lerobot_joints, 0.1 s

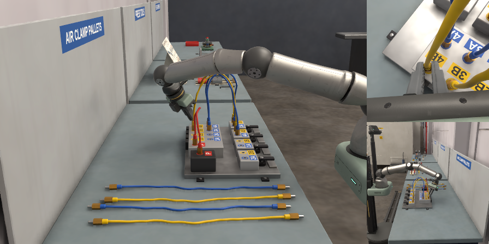R joints 8 69 -36 45 2 86 112, 606 -329 94, -45 -36 -82, -64 77 1, 11. Torso joints 488. Base. Camera 587 1189 552, 3 -95 -30, -100 -3 -2
{"j1.pos": 7.9, "j2.pos": 68.8, "j3.pos": -35.9, "j4.pos": 45.0, "j5.pos": 1.5, "j6.pos": 86.5, "j7.pos": 112.2, "grip.pos": 10, "t1.pos": 488.1, "forward.pos": 0.0, "left.pos": 0.0, "turn_left.pos": 0.0}

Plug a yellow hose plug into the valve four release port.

{"j1.pos": 8.2, "j2.pos": 69.8, "j3.pos": -35.5, "j4.pos": 45.3, "j5.pos": 2.0, "j6.pos": 85.4, "j7.pos": 112.4, "grip.pos": 0, "t1.pos": 487.3, "forward.pos": 0.0, "left.pos": -0.1, "turn_left.pos": 0.0}
